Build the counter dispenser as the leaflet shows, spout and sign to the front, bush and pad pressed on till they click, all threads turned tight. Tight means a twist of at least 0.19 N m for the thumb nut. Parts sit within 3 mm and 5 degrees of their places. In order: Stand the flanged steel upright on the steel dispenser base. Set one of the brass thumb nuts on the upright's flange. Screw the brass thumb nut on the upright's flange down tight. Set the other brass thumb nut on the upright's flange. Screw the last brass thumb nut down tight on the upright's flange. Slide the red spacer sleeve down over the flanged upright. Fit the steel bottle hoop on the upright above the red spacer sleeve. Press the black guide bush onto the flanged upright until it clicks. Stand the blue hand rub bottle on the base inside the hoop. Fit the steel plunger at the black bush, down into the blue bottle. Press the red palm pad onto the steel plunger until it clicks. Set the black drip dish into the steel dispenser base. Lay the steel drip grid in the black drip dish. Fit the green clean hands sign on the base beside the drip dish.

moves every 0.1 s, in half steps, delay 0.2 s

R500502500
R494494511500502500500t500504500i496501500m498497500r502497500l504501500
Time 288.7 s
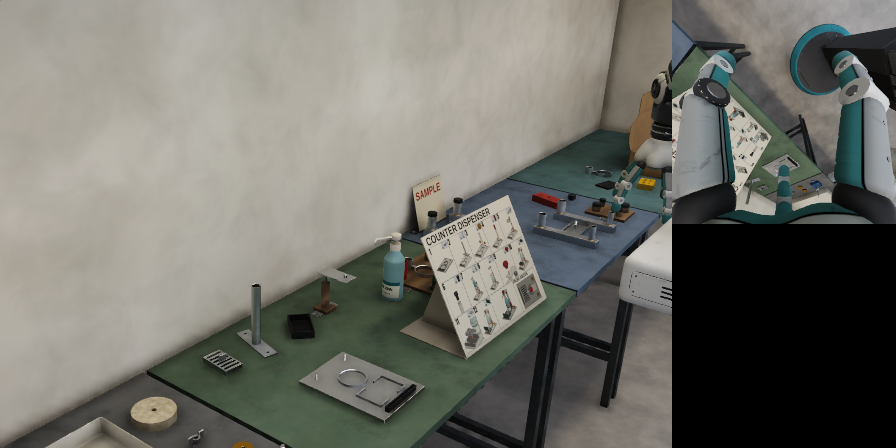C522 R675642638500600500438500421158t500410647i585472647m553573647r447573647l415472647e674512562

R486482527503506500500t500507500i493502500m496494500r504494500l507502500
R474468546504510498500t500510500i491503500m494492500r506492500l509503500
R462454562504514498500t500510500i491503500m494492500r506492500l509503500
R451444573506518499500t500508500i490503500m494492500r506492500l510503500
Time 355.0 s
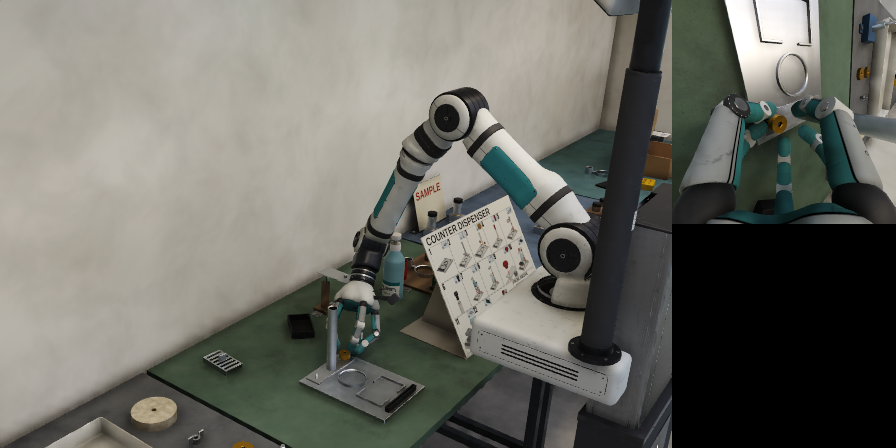C522 R512728624479573436402483513040t500472646i527491647m516522647r484523647l477483646e566594633

R501506493537502496500
R501506493536502493500
R502508494536502491500
R501508496534502489500
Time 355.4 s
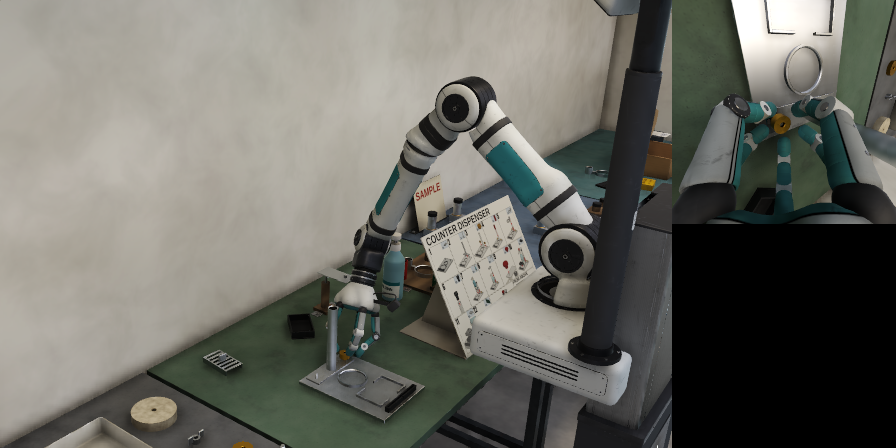C522 R511729623478587455402481511040t500472646i527491647m516522647r484523647l474491647e567587624

R498506496530502488500
R498506496523500491500
R498504499515500494500
R500502500508500496500
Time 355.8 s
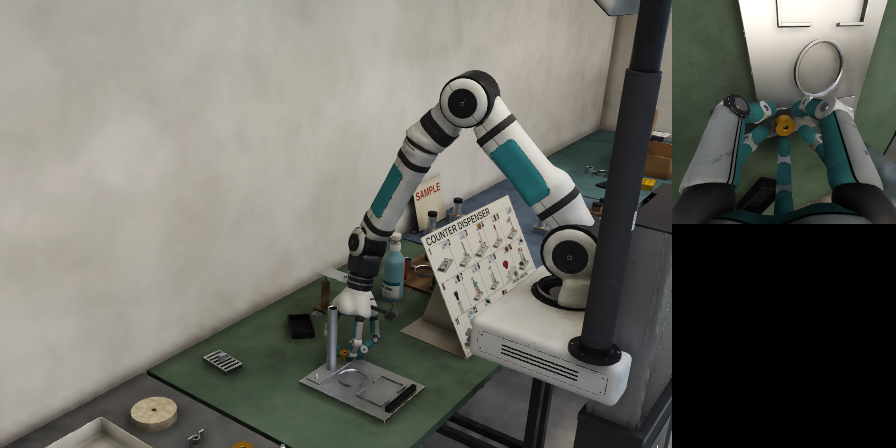C522 R512731623485596478401487508040t500472646i527491647m516522647r484523647l474491647e567583615

hold
R503502500
R503502500
hold
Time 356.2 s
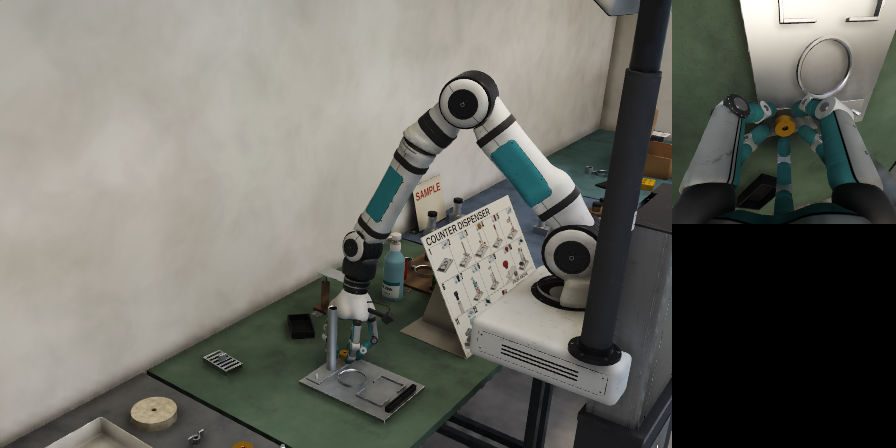C522 R511731623488598485401489507040t500472646i527491647m516522647r484523647l474491647e566582612

hold
hold
R503502500
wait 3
R503500500498508499500t500503501i496501500m498497500r503496500l503501500
R503500500498514499500t500504500i495502500m497495500r503495500l505502500
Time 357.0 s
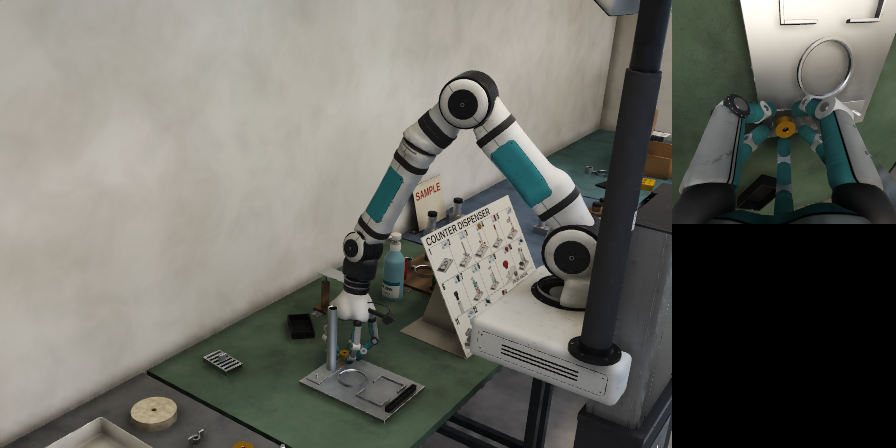C522 R511732623488598485401489507040t500472646i527491647m516522647r484523647l474491647e566582613

R500500500500510497500t500505500i494502500m497495500r504495500
R498498499503502497500t500506500i494502500m497495500r504495500l505502500
R498500499504500498500t500505500i494502500m496495500r504495500l505502500
Rt500505500i494502500m496495500r504495500l505502500
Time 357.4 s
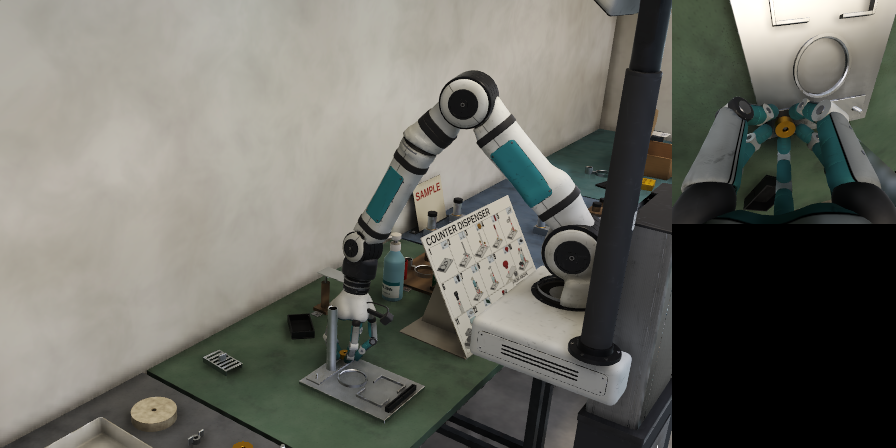C522 R511731623489598486401491513030t500476647i522493647m513518647r487518647l478493647e566582612

Rt500499499i494502499m496495499r501498499l505502499
Rt500502499i497501499m498498499r502497498l502500499
Rt500509496i489504493m492490493r508489493l511503494
Rt500515493i480507487m487483487r513482487l520506488
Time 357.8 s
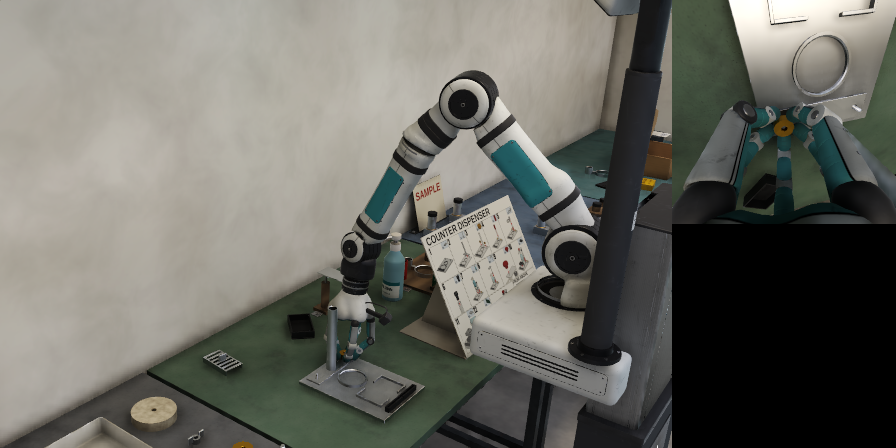C522 R511731623489599487401491513023t500479647i517494648m511515648r489515648l481494647e566582612

R503500500498506499500t500519490i475508483m484478482r517477482l526508483
R502500501498512499500t500519489
R503500500498516499500t500516491i476509483m483479482
R503500500497516497500l525506484
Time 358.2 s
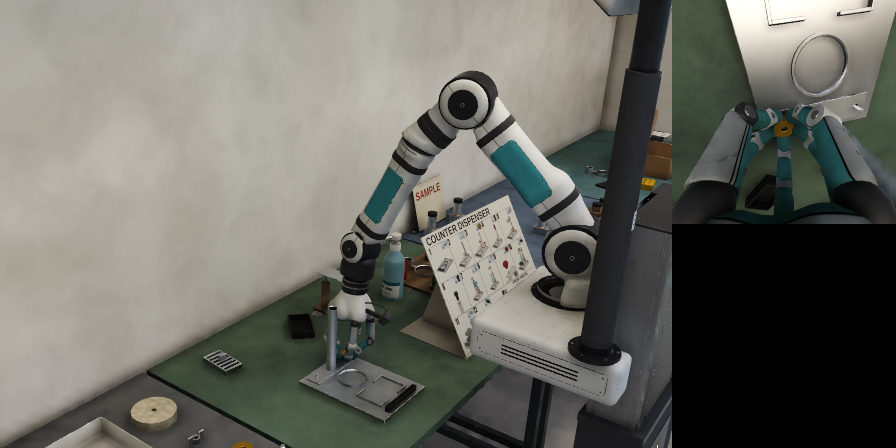C522 R511731622490599487402492516019t500483646i516494647m511513647r490514647l482495647e566582612

R503500500497516497500m482481483
R503500500498516499500
R503500500498516499500i476511483m481481483r513476483l525503485
R503500500497516497500
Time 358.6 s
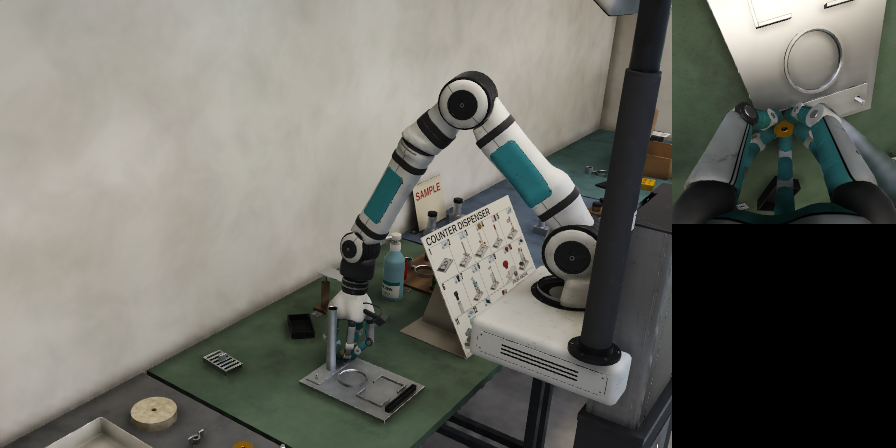C522 R511732623490599487404494528018t500483645i515493646m512512647r492515647l483497646e566582612

R503500500497518497500i477513483m480481483l525501485
R503500500498518499500
R503500500498516499500
R503500500497516497500i477514483r511476483
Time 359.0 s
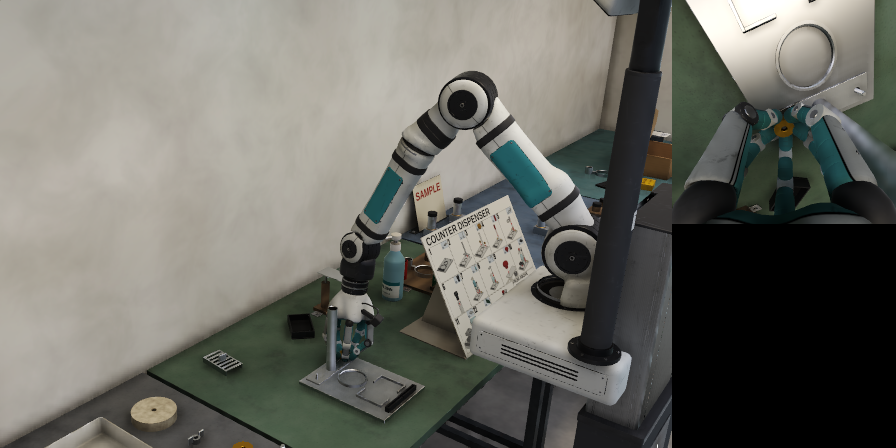C522 R511732623490599487408496540018t500483646i515493647m512513647r492515647l483497646e566582612

hold
Rr511475483l526500485
R503500500500502500500
Ri477515482
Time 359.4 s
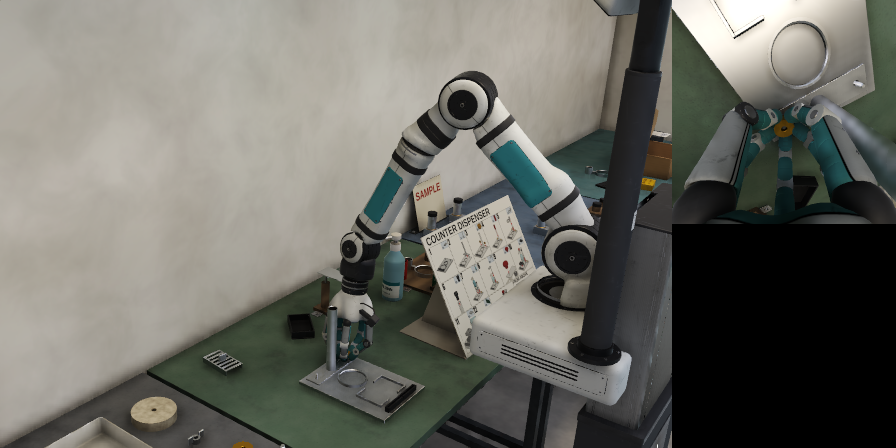C522 R511732623490599487412497547018t500483646i516493647m511513647r492515647l483497646e566582612

hold
Rt500512493i482512487m485485488r509482488l519502489
Rt500504498i493504497m495495497r503493497l507500497
Rt500499500i500499500m501500500r500501500l499500500
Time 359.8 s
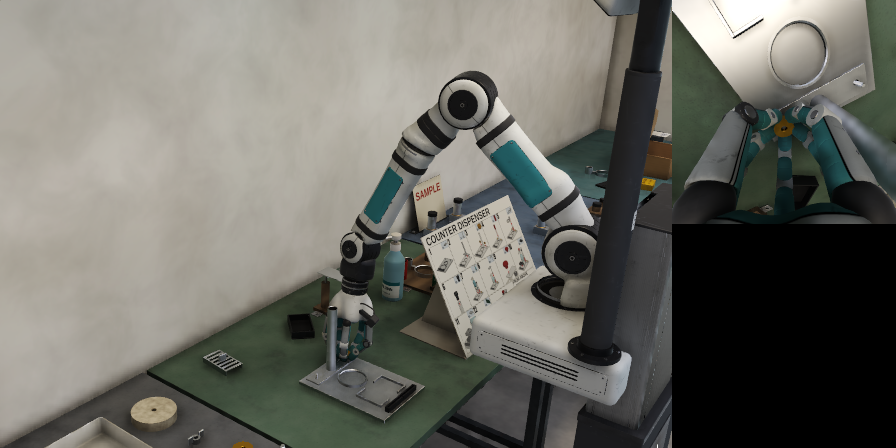C522 R511731623490599487412497547019t500482646i516493647m511513647r491515647l482496646e566582612

hold
Ri500500499m500501499r500500499
Rt500499499i501500499r499500499l500499499
Rt500497499i503500499m500502499r498501499l498498499
Rt500493500i508498499m503507499r494506499l494496499
Ri507499500m504508499r493506500l494496500
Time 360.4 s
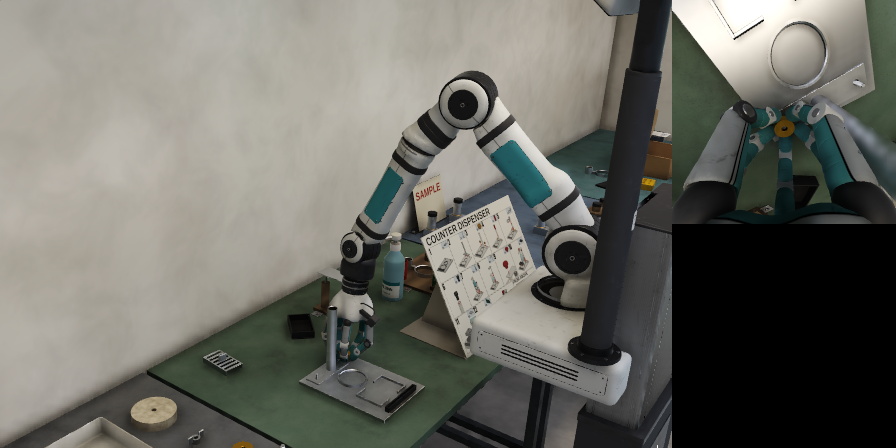C522 R511731623490599487412497548024t500480646i518492647m513515647r490517647l480496646e566582612

Rt500496501m503505500r495504500
Rm501502501r498501501l498499501
hold
hold
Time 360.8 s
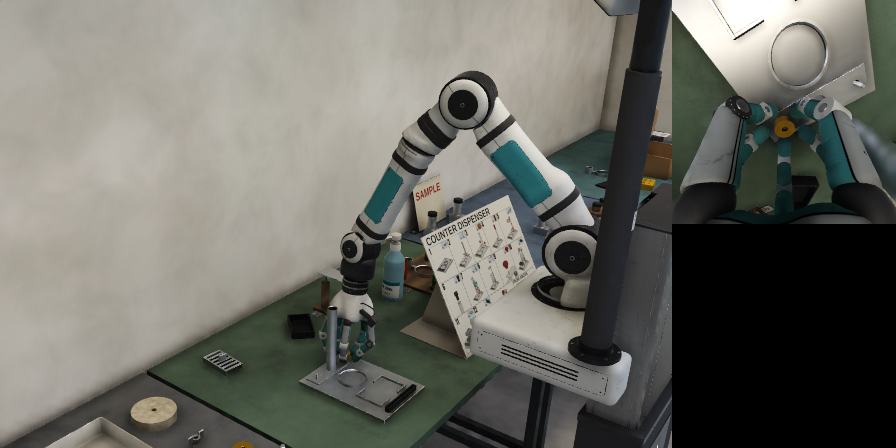C522 R511731623490599487412497548038t500474646i525491647m516522647r484522647l474492647e566582612

hold
R503500500503460505500t500501500i499501500m498498500r501498500l502500500
R503500500507426511500t500505500i496502500m496495500r503496500l505501500
R502500501506444508500r503496500
R500500500503480503500t500505500i495502500m496495500r503495500l505502500
R500500500500496500500t500505500i495502500m496495500r504495500l505502500
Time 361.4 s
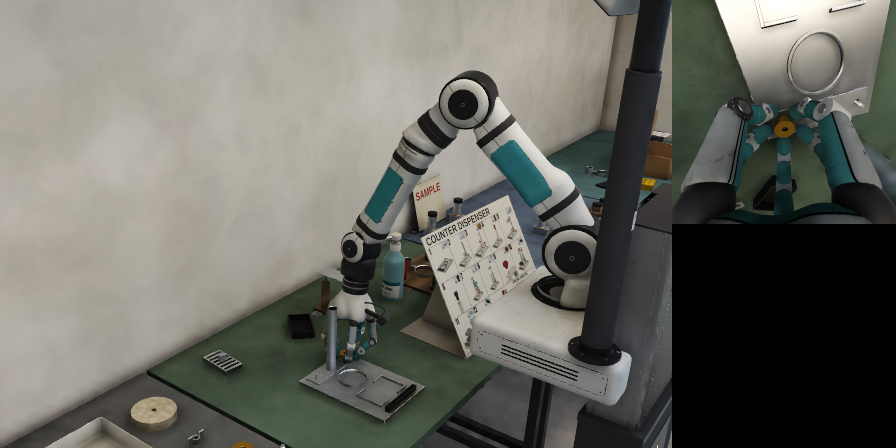C522 R511731622490599487402492517032t500476646i523492647m514519647r486520647l477492647e566582612

Rt500504500i495502500m496495500r504495500l505502500
R503502500t500505500i495502500m496495499r504495499l505502500
Rt500501500i499500500m498497499r502498499l502501500
Rt500507496i490503494m493490493r507490493l511504494
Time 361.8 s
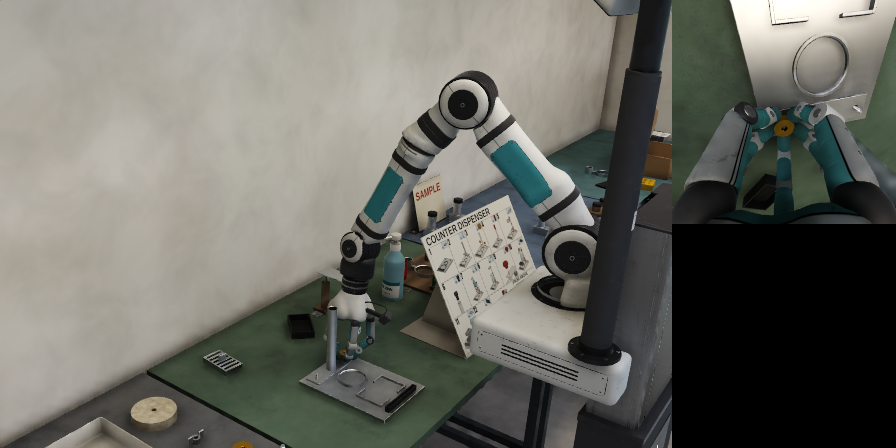C522 R511731623490599487401492513022t500481647i518494647m511515648r489515648l482494648e566582612

R503502500500502500500t500513492i481506488m487482486r513482487l520506487
R503502500498508499500t500518489i475508483m483477481r516477482l526508482
R503500500498512499500i476507484l524508483
R503500500498516499500r514478483
R503500500498516499500l523507484
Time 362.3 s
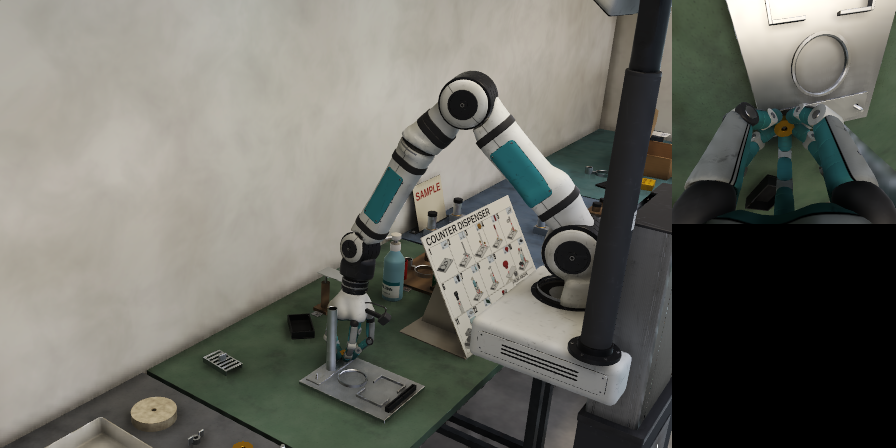C522 R511731623490599487402492517019t500483646i517495646m510513647r491515647l483495646e566582612

R503500500497516497500m482479482r512477483
R503500500497516497500
R503500500498518499500i477509484l524505485
R503500500498518499500
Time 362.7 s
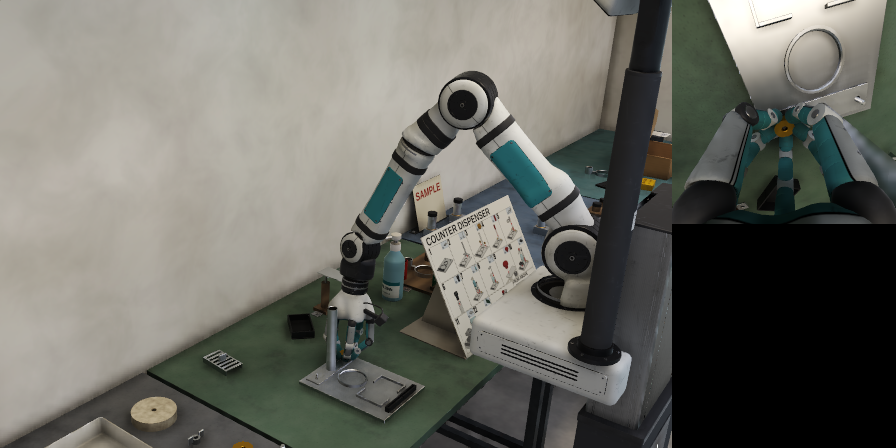C522 R511731623490599487404494528019t500483646i516494646m512513647r492516646l483496646e566582612

R503500500498516499500i478511484m480481482r510476483l524503485
R503500500497516497500
R503500500497516497500i478512484m478482482r510476484l524501485
R503500500498516499500i479513485l525499485
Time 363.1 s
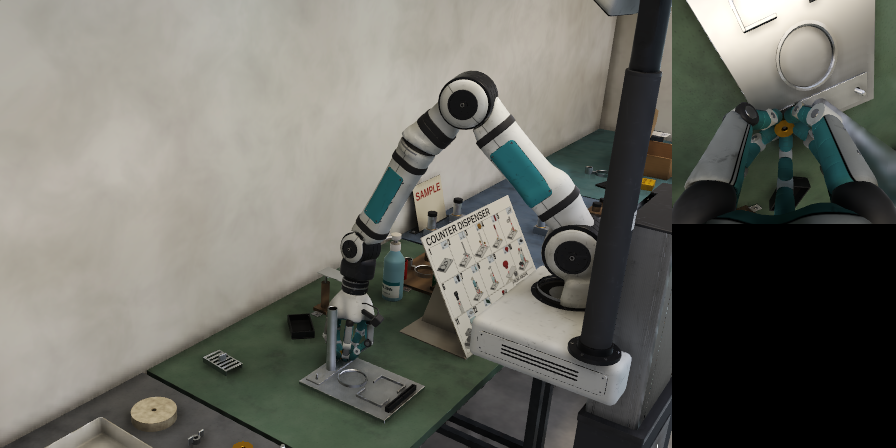C522 R511732623490599487408496539019t500483646i516493646m513512647r492515646l483497646e566582612

R503500500498512499500
Ri479514485m477483482r509475484l525498485
hold
R503500500500500500500i479515484m476484482r508475484l526497485
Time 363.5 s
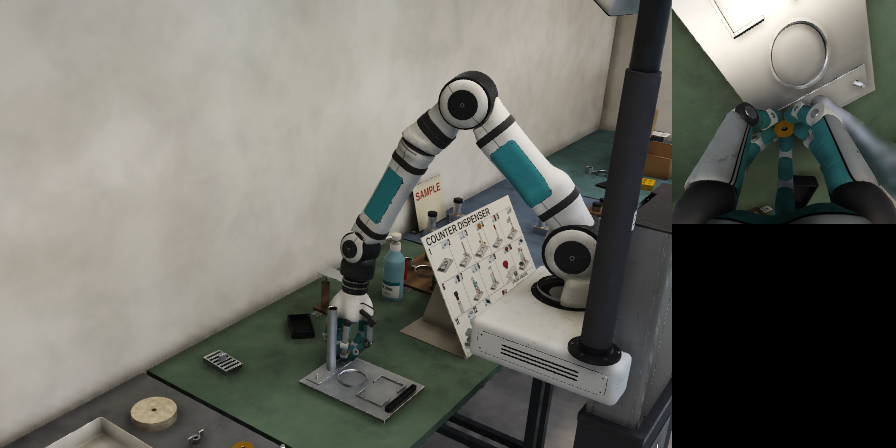C522 R511732623490599487412497547018t500483646i516493646m513511647r492515646l483497646e566582612

hold
hold
R503500500t500513493i484511489m485485487r509482489l519502489
Rt500504498i494504497m493495497r503494497l507500497
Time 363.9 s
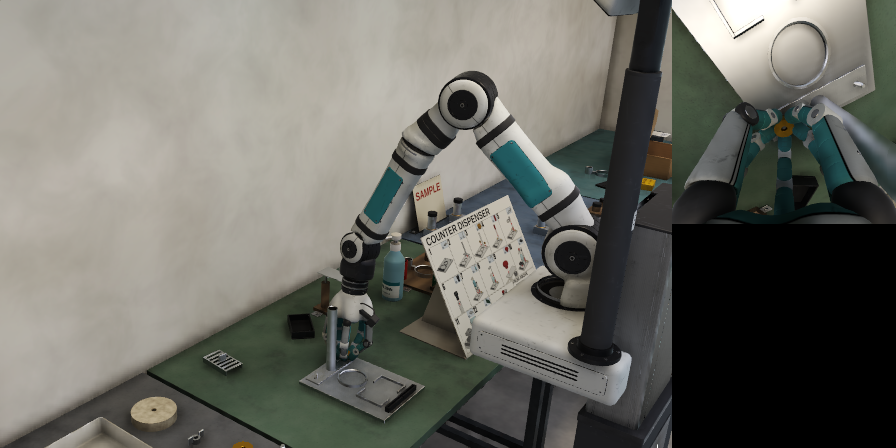C522 R511731623490599487412497547018t500483646i516494646m512512647r491514646l483496646e566582612

Rt500499500i500499500m501500500r501500500l500501500
R503500500i501500500m500501500r500501500l500499500
Rm500501499l500499499
Rt500499499i501500499l500499499
Rt500497499i502500499m501502499r498501499l498498499
Rt500493500i507499499m504507499r495505499l494496500
Ri507499500m503509499r493506499l494496500
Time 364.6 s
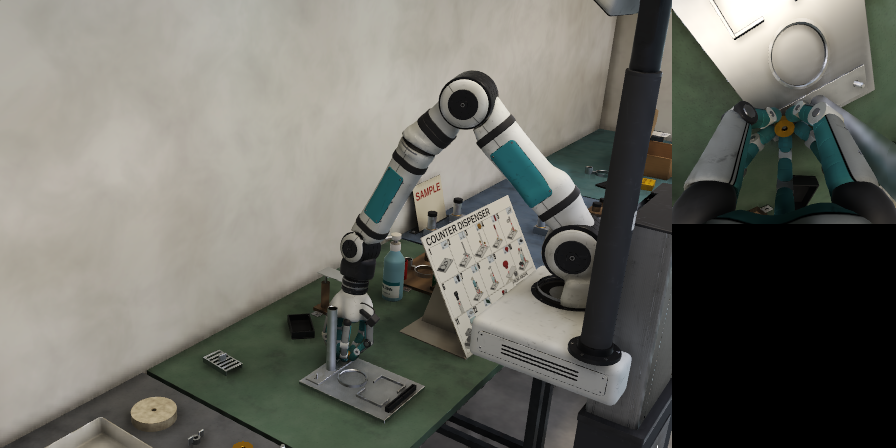C522 R511731623490599487412497547023t500481646i518492646m514514647r490517647l481496646e566582612

Ri505499501m502506500r495504500
Rm500503501r498502501l498499501
Rr500500501
Rm499500500
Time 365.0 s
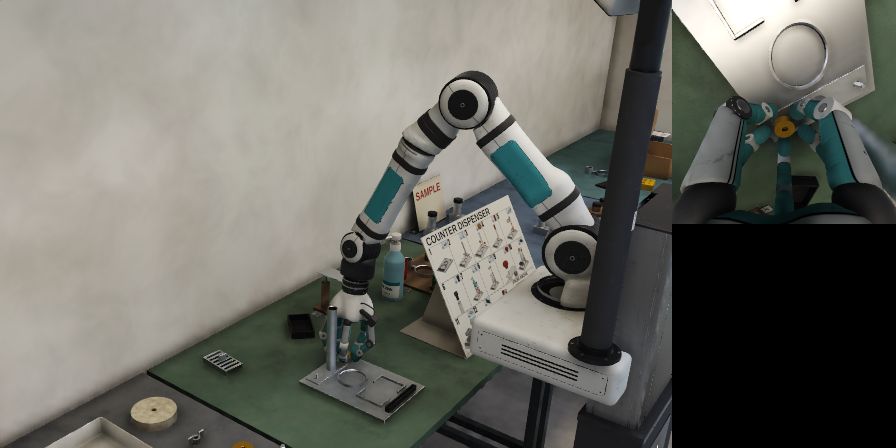C522 R511731622490599487412498547037t500474646i524492646m517521646r484522646l475492646e566582612

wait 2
R502500501503460505500t500503501i497502500m498497500r502497500l504501500
R502500501507426511500t500504501i496502500m497496500r503495500l505501500
R503502500506444508500t500505500i495502500m497496500r504495500l506501500
R501502498503480503500t500506500i495502500m497496500r504495500l506502500
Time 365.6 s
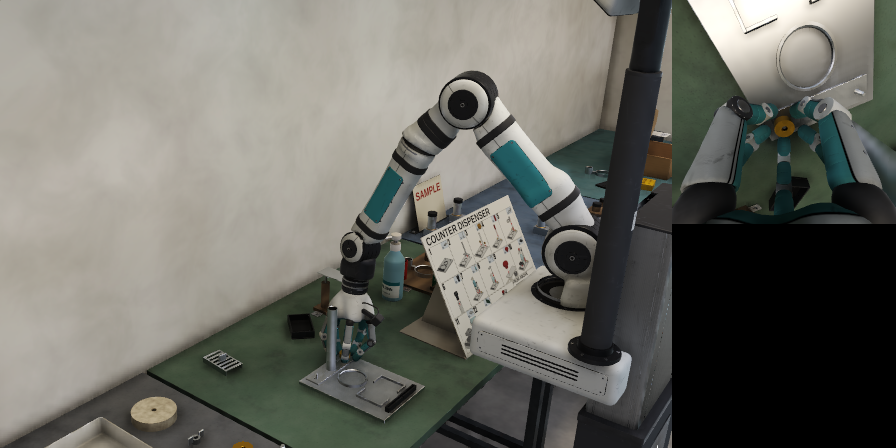C522 R511731623490599487405495530035t500475647i524492647m515521647r485521647l476493647e566582612

Rt500506500i495502500m497496500r504495500l506502500
Rt500501500i495502500m497496500r504495500l506502500
Rt500500499i495502500m497495500r501499499l501501499
Rt500507497i495502497m497496497r504493496l507503496
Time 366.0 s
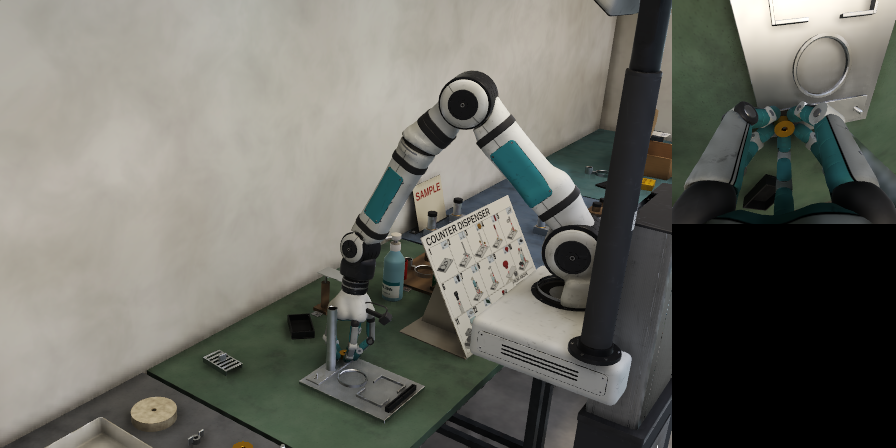C522 R511731623490599487401492513025t500479648i518494647m512516647r488517648l482494648e566582612

R503502500t500514493i486505491m491488491r510486490l516506490
Rt500519490i479507485m487482485r515480485l524508484
R502500501498506499500t500521489i476508484m485479484r517477482l527509482
R500500500498510499500t500520489r516476482l526508483
